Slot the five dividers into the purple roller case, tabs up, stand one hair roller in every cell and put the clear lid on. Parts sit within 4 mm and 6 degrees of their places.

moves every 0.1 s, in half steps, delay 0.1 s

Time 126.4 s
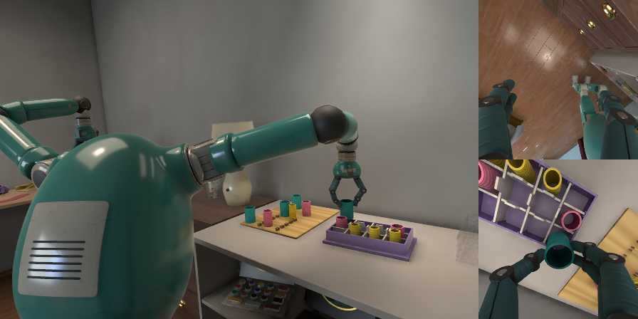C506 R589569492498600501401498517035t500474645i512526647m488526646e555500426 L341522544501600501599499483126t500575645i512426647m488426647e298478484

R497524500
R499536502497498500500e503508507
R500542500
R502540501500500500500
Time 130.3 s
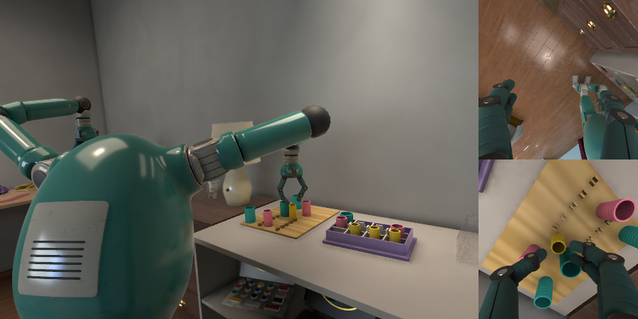C506 R548574531497600500400497500035t500473645i512525647m488525647e556497459 L341522544501600501599499483126t500575645i512426647m488426647e298478484

R500500500
hold
R500506500500500497500
R500514500t500504500i500495500m500495500
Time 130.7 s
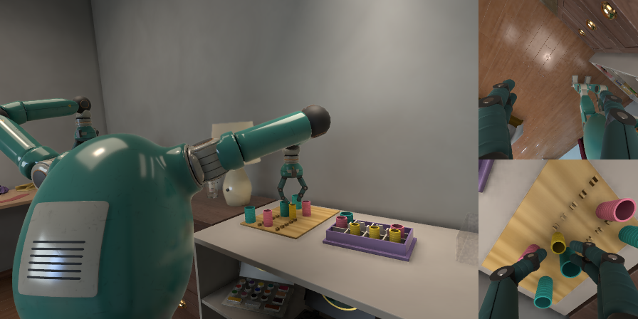C506 R548574532498600500400498500035t500473645i512525647m488525647e556498459 L341522544501600501599499483126t500575645i512426647m488426647e298478484

R500528500500498500500t500505500i500494500
R502536501500498500500t500505500i500494500m500494500
R502532501t500505500i500494500m500494500
R500520500t500505500i500494500m500494500
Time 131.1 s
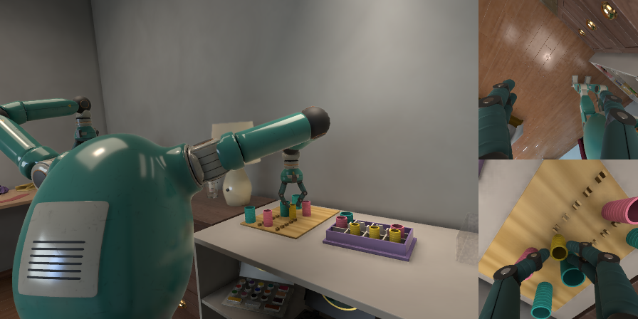C506 R548581532498600500400498499023t500479645i512519647m488519647e556499461 L341522544501600501599499483126t500575645i512426647m488426647e298478484

R500510500t500499500i500497500m500498500
Rt500506498i500495498m500496498
Rt500512495i500492496m500492496
Rt500517493i500489495m500489495
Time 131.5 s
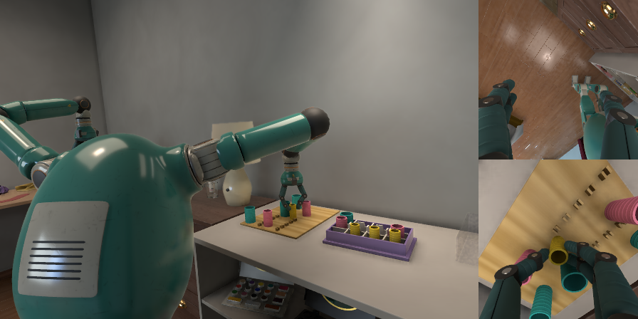C506 R548582532498600500400498499019t500480645i512517646m488517646e556499461 L341522544501600501599499483126t500575645i512426647m488426647e298478484

Ri500489496m500489496
hold
R500496500
R500482497
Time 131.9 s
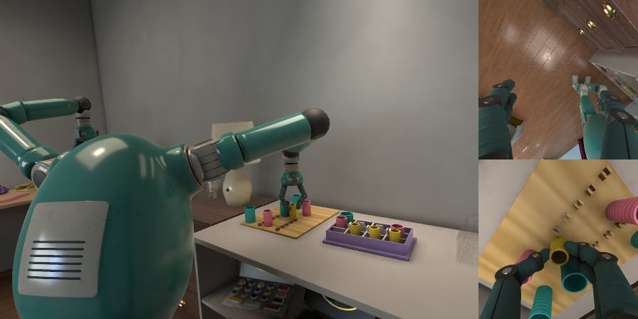C506 R549582532498600500400498499019t500481645i512517646m488517646e556499461 L341522544501600501599499483126t500575645i512426647m488426647e298478484

R503464492
R514436470500504500500
R526416442500506500500
R540424413500508500500
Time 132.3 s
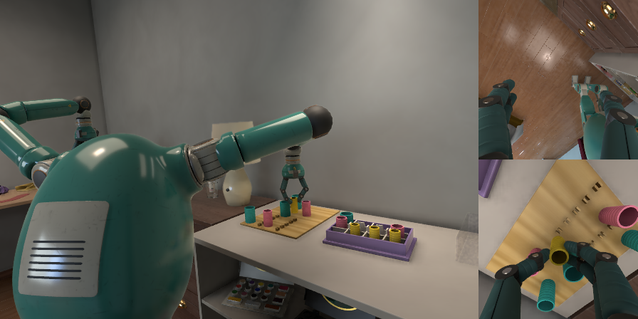C506 R552567523498600500400498502019t500481645i512517646m488517646e557498451 L341522544501600501599499483126t500575645i512426647m488426647e298478484

R547448391500510500500
R550474384499510502500
R551492382499510502500e486526388
R553500383499510502500e480532393
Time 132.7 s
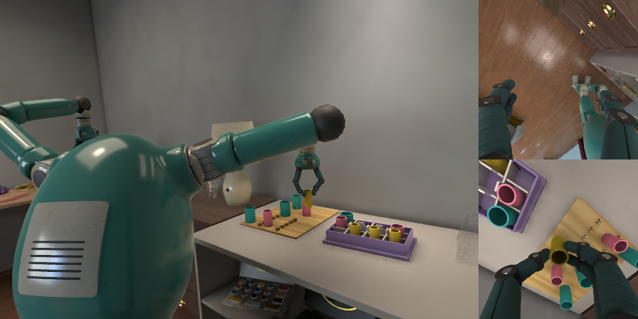C506 R562562501498600501400498509019t500481645i512517646m488517646e555501426 L341522544501600501599499483126t500575645i512426647m488426647e298478484

R552500385500510500500
R548500390498510499500
R542502402497508500500
R528508436497506500500
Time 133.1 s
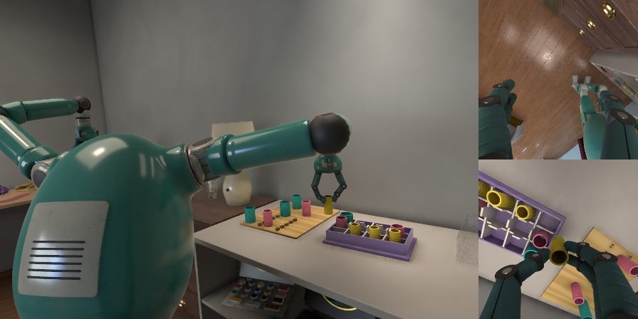C506 R573562478497600501401497515019t500481645i512517646m488517646e549505407 L341522544501600501599499483126t500575645i512426647m488426647e298478484

R516516467e489510478
R506528487
R502534497
R499526502
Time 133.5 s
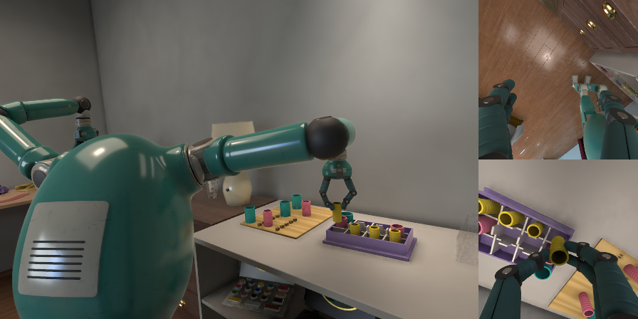C506 R575568474497600500401497517019t500481645i512517646m488517646e548507404 L341522544501600501599499483126t500575645i512426647m488426647e298478484

R499516502
hold
hold
R502500501
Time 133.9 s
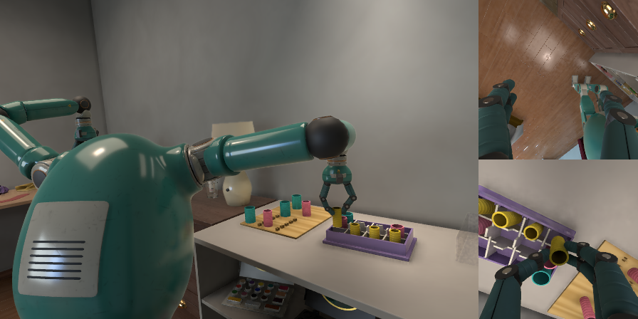C506 R575570474498600500401498517019t500481645i512517646m488517646e548507404 L341522544501600501599499483126t500575645i512426647m488426647e298478484

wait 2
R500504500
R500510500502502501500
R500524500
R500538500
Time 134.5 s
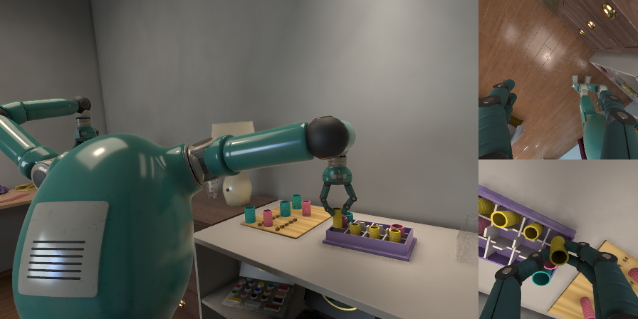C506 R575572474497600501402497518019t500481645i512517646m488517646e548507404 L341522544501600501599499483126t500575645i512426647m488426647e298478484

R500544500e503508502
R500540500
R500528500
R500516500
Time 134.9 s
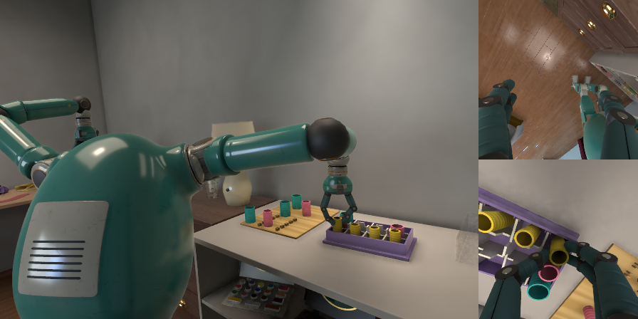C506 R575580474497600501402497517019t500481645i512517646m488517646e548508405 L341522544501600501599499483126t500575645i512426647m488426647e298478484

R500508500
R500502500
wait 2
Rt500508497i500494498m500494498
Rt500499500i500499500m500499500
Rt500499500i500501500m500501500
Rt500498500i500503500m500503500
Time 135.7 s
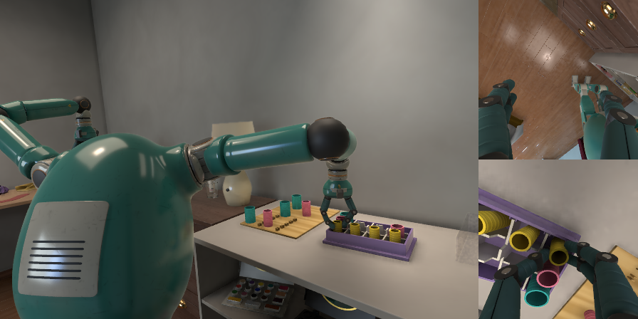C506 R575581474497600501402497517022t500479645i512518646m488518646e549508405 L341522544501600501599499483126t500575645i512426647m488426647e298478484

Rt500497500i500504500m500504500
hold
Ri500504500m500503500
hold
Rt500499500m500502500
hold
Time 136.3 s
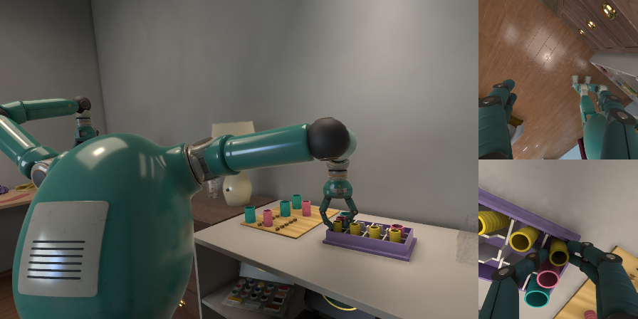C506 R575581474497600501402497518030t500476645i512523646m488523646e549508405 L341522544501600501599499483126t500575645i512426647m488426647e298478484

R500492500i500501500
R500480500
R500466500t500494500i500506500m500506500
R500456500
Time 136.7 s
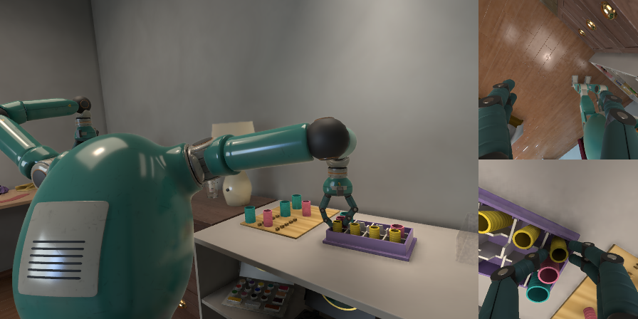C506 R575577474497600501402497517034t500474645i512525647m488525646e548507405 L341522544501600501599499483126t500575645i512426647m488426647e298478484

R492462504500504500500
R482480515500512500500e502502504
R463494532500524500500e508504516
R438500554500542500500
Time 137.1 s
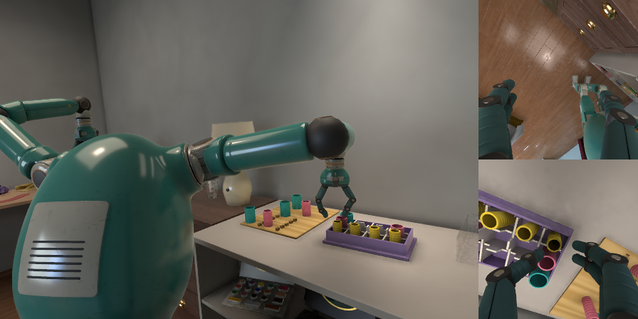C506 R571572477497600501404497527043t500470645i512529647m488529646e548507405 L341522544501600501599499483126t500575645i512426647m488426647e298478484

R417500569500554500500
R407500576500560500500
R405500580500564500500e526486567
R405500580500566500500
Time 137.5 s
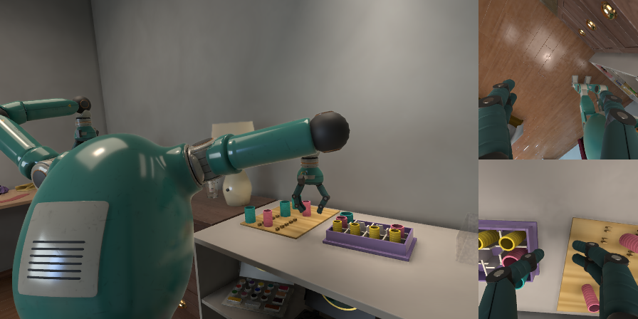C506 R552572493498600502423498564043t500470645i512529647m488529646e553503417 L341522544501600501599499483126t500575645i512426647m488426647e298478484

R405502580500564500500
R405504580502564501500
R409506573502562501500
R417508566502556501500
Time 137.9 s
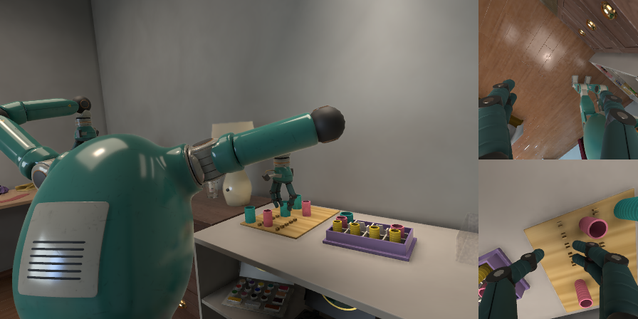C506 R529573511500600502465498594043t500470645i512529647m488529646e557499439 L341522544501600501599499483126t500575645i512426647m488426647e298478484

R437508551500544500500
R463504532500528500500
R485502514502514501500
R495500504
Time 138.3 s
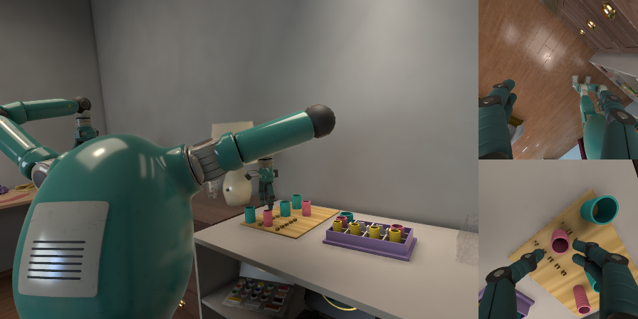C506 R522574517500600502482498598043t500470645i512529647m488529646e557497451 L341522544501600501599499483126t500575645i512426647m488426647e298478484

R500500500
hold
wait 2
R501504498
R501510498t500503500i500496500m500496500
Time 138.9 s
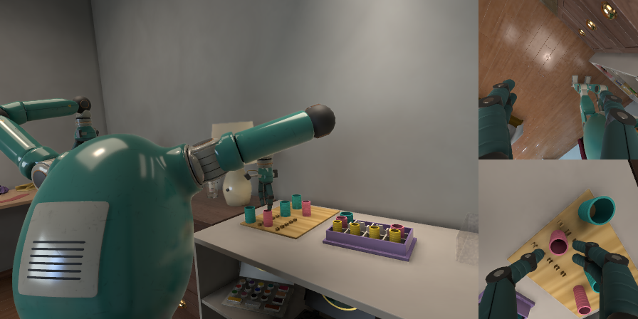C506 R522574517499600502482498598043t500470645i512529647m488529646e557498451 L341522544501600501599499483126t500575645i512426647m488426647e298478484

R500520500t500504500i500495500
R498528499i500495500m500496500
R498524499t500504500i500495500m500496500
R500514500i500495500m500496500
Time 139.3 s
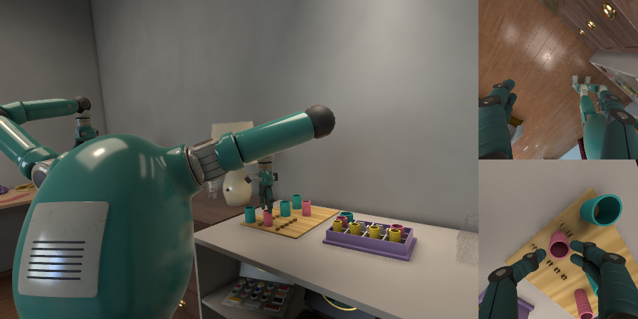C506 R522578516499600502482498598035t500473645i512525647m488525646e557498452 L341522544501600501599499483126t500575645i512426647m488426647e298478484

Rt500504500i500495500m500496500
R500502500t500499500i500499500m500496500
Rt500501500i500499500m500499500
Rt500505499i500496499m500497499
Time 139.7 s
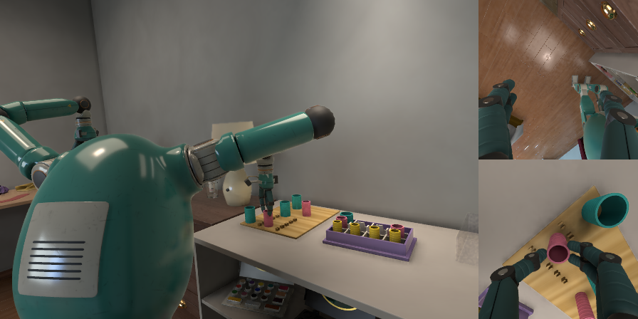C506 R522580516499600502482498598031t500474645i512522647m488522647e557498452 L341522544501600501599499483126t500575645i512426647m488426647e298478484

Rt500509498i500494498m500496499
Rt500507498i500495498
R500498500i500494499m500495499
R504484498500502500500
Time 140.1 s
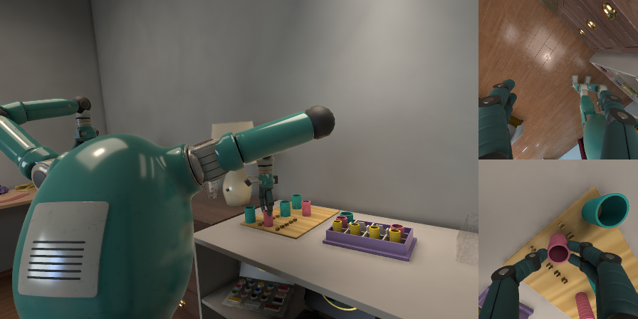C506 R522580516499600502482498598029t500476645i512521646m488522646e557498452 L341522544501600501599499483126t500575645i512426647m488426647e298478484

R513464492500508500500t500507498
R539436476500524500500i500494498
R564416457500542500500
R588422442500558500500i500493498m500494498
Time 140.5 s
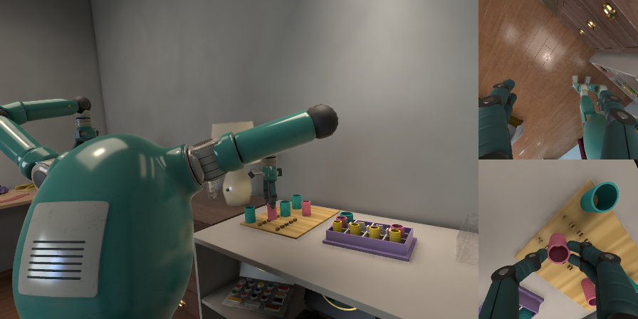C506 R529567512500600503499497600028t500476645i512521647m488522646e557498441 L341522544501600501599499483126t500575645i512426647m488426647e298478484

R602444432500566500500t500508498e492524401
R608472430498570499500t500509498i500492498m500493498e489530409
R608492430498570499500e485526421
R608500430498570499500e483518434
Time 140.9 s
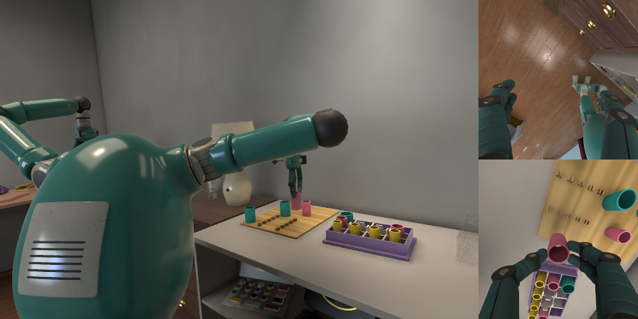C506 R552559497501600502548498588028t500476645i512521647m488521646e554503421 L341522544501600501599499483126t500575645i512426647m488426647e298478484

R608500430500570500500e482514443
R608500430500570500500e482508456
R607500431498570499500e486506468
R602500435498568499500e491504479
